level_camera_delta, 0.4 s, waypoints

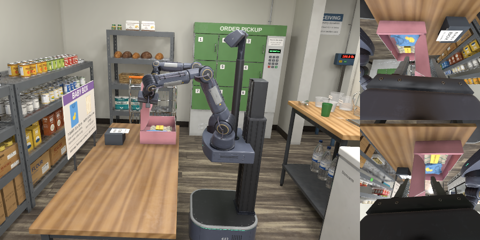R -192 409 1998, -9 76 -65, 99 14 2, 56. L -175 408 1519, -13 76 64, -99 -13 -4, 56. Base. Camera 666, 1 30 95, 100 -4 0

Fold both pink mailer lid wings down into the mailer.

R459496489491496483500 L458496508511503484500 B500500500
